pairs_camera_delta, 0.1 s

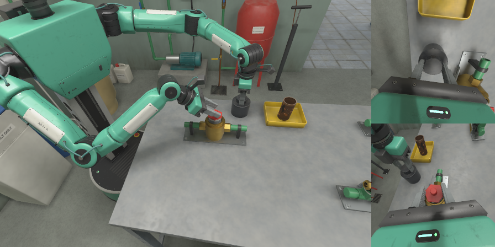R 114 -52 718, 82 32 48, 11 74 -66, 42. L 254 -115 848, 9 65 75, -25 75 -62, 47. Base. Camera 673, -9 -66 -75

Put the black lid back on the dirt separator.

R: position x=-8 y=-14 z=-16 rotation rx=+0.0 ry=+0.1 rz=-0.1 | L: position x=-2 y=-18 z=-20 rotation rx=-0.6 ry=-2.4 rz=-3.2 grip=-11 | base forward=+0 left=+0 turn_left=+0.0
